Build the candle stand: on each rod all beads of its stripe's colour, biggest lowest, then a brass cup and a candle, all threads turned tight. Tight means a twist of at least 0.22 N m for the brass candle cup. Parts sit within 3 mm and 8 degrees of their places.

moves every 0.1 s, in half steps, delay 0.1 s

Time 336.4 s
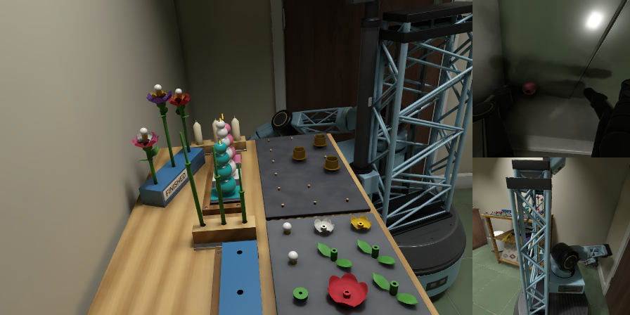C527 R434806668478597493523498403128t500423675i530625657m500575679r470625657e544673663

hold
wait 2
R500500500t500504501m500498500
Rt500508501m500494500
R499500497t500511500m500491499
Rt500510500m500489500
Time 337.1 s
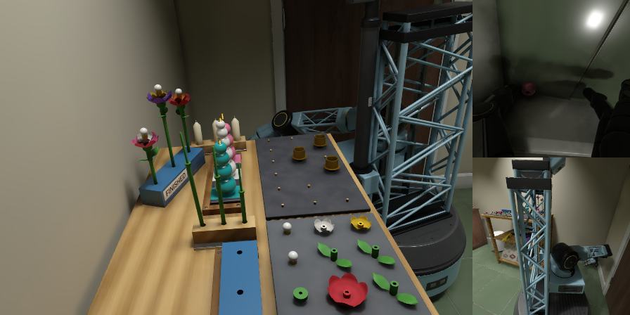C527 R435806668478597493523498403120t500427676i530625657m500571678r470625657e544673663

Rt500507500m500489500
Rt500505500m500489500
Rt500505500m500489500
Rt500507500m500489500
Rt500508500m500489500
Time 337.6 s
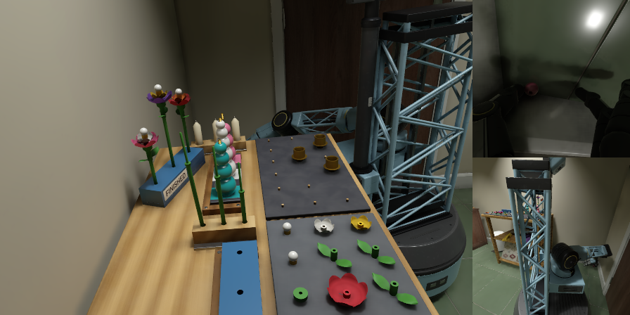C527 R434806668478597493523498403094t500436676i530625657m500554678r470625657e544673663

Rt500509500m500489500
Rt500509500m500495500
Rt500509500m500495500
Rt500509500
Rt500499500m500499500
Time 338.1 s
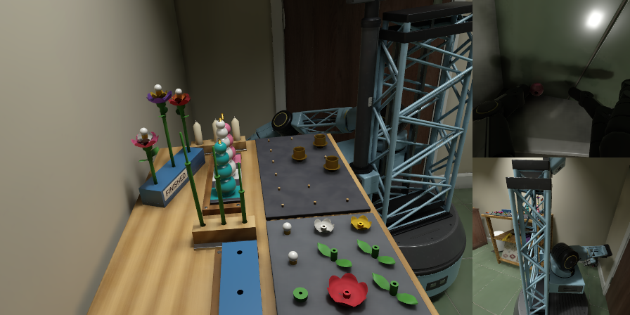C527 R434806668478597493523498403071t500448676i530625657m500543678r470625657e544673663

Rt500503500i500498502m500493499r500499501
Rt500501500i500499500m500499500r500499500
Rt500505500i500500499
Rt500505500i500501499r500500499
Rt500501500m500500499
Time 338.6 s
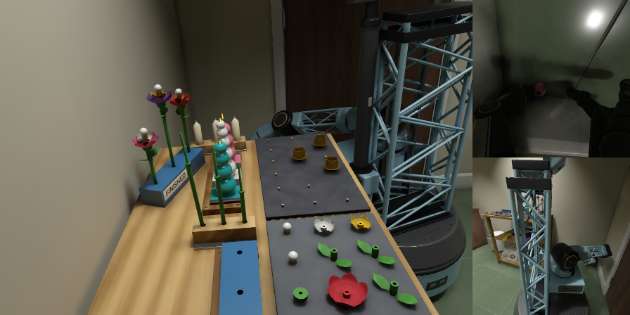C527 R434806668478597493523498403064t500452676i530624657m500540678r470620661e544673663

R501500498t500505499i500498502m500492498r500503497
R500500496t500502500i500500501m500501500r500505496
R501498494t500502500
R499498493
R498498495r500504496
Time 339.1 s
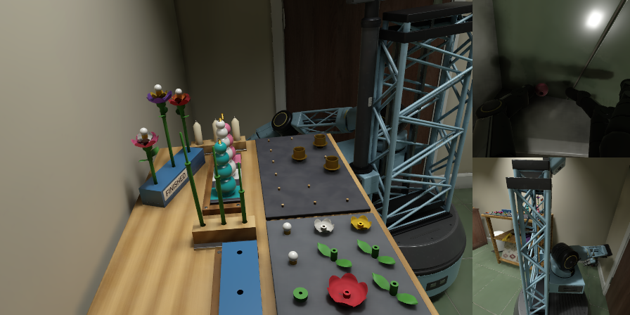C527 R435806667478597493523498403060t500456676i530624657m500540678r470622660e544672663

R499500493
hold
R500500496r500504496
R500498496
R499500493
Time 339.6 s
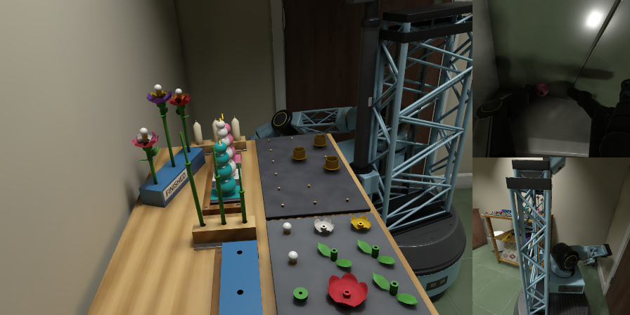C527 R434806665478597493523498403061t500456676i530624657m500541678r470621660e544672663

R500500496
R501500494e503506504
R500498496
R499500493
R499500493
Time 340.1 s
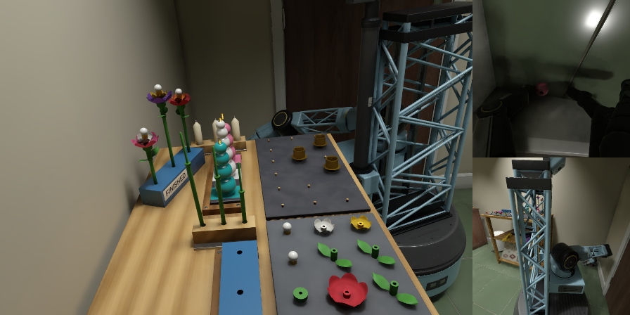C527 R434806664478597493523498403061t500456676i530625657m500541678r470621660e544672663

R501500494
R500498496
R500498496
R499500493
R501500494
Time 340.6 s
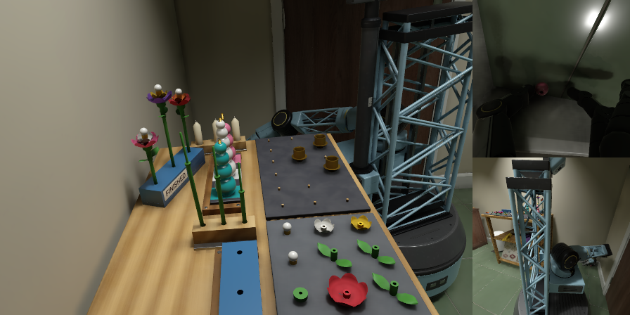C527 R434806662478597493523498403061t500456676i530625657m500541678r470621660e544672663

R501500494
hold
R499500497
hold
hold
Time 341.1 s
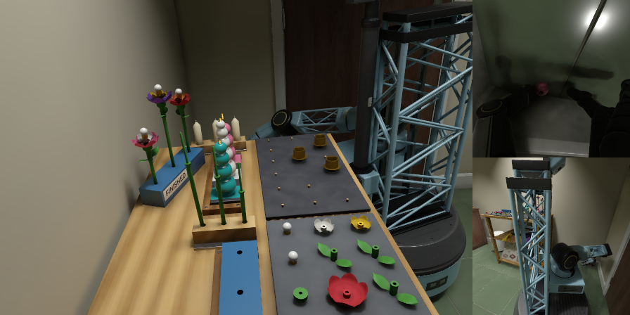C527 R434807661478597493523498403061t500456676i530625657m500541678r470621660e544672662

R500498500
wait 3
R500500504t500502500m500498500r500503497
R498502508t500505500m500495500
R498502513t500509500m500492500
R498502513t500511500m500490500
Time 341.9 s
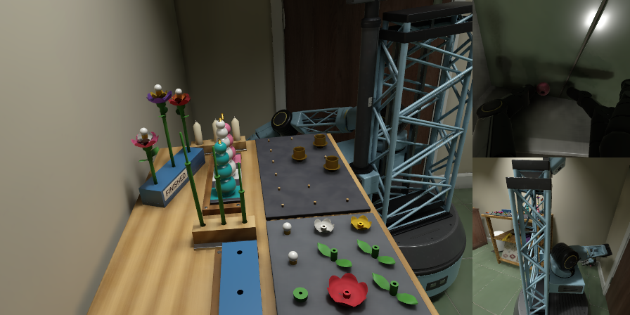C527 R434807662478597493523498403056t500458676i530625657m500538678r470621661e544673662

R498502513t500512500m500489500
R497502510t500512500m500488500
R498502508t500512500m500488500
R499502506t500502499m500497499
Rt500507498i500496503m500491497r500502498
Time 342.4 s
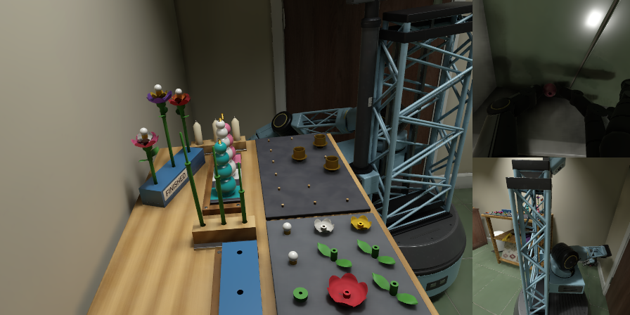C527 R434807665478597493523498403024t500475676i530625657m500522678r470620661e544674662

R501500503t500511496i500493506m500484494r500498501
Rt500514496i500492506m500480493r500495504
Rt500513496i500492506r500494505
Ri500492506r500496503
Ri500492505r500497502
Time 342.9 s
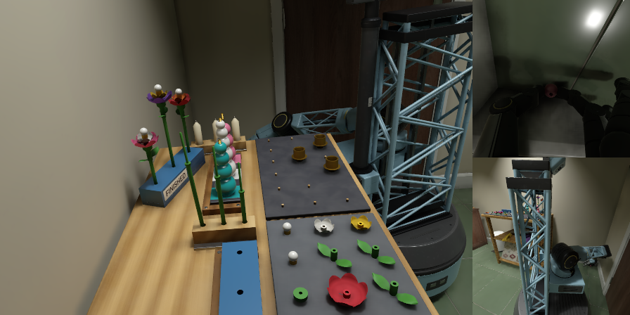C527 R434807666478597493523498403020t500477675i530615664m500520677r470612667e544675662

Ri500492505r500497502
Ri500492505r500497502
Ri500492505r500497502
Ri500492504
Ri500491504r500498501
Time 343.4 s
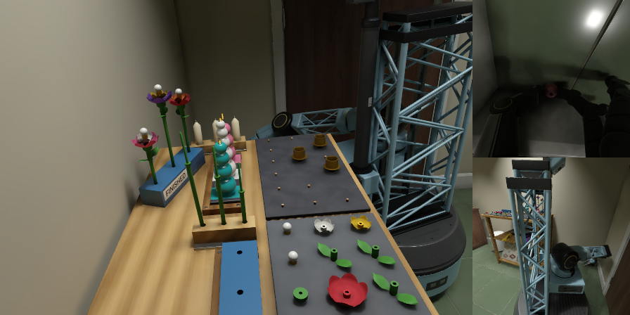C527 R434807666478597493523498403020t500477675i530603672m500520677r470608670e544675662

hold
R500494500
R500488500i500498502r500497502
R501478498
R503470495
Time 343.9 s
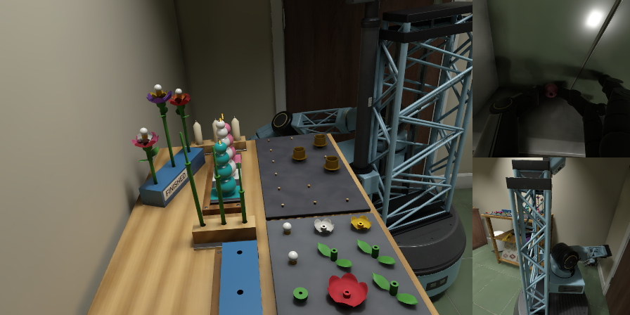C527 R434806666478597493523498403020t500477675i530596676m500520677r470605672e544672663

R503464490r500499500
R506466487
R505474489
R504482493r500497501
hold
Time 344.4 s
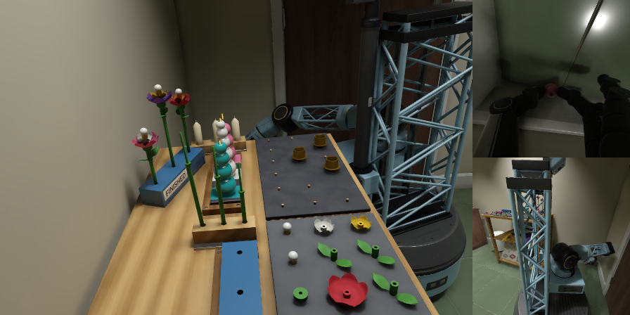C527 R435798663478597493523498403020t500477675i530595677m500520677r470603673e545664666

R501496498r500495502
Rr500495502
hold
hold
hold
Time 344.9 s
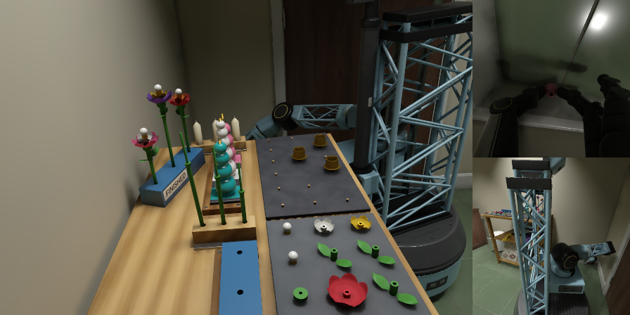C527 R435797663478597493523498403020t500477675i530595677m500520677r470596676e545664666

hold
B497500500
B487500500
B472500500
B458500500
B448500501
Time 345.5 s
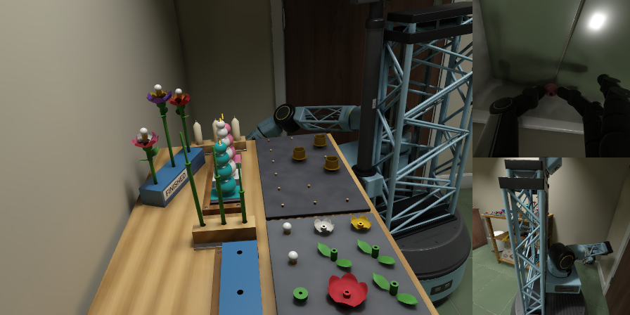C527 R438797653478597493523498403020t500477675i530595677m500520677r470596676e549664657

B441500501
B438500501
B440500500
B446500500
B455500500
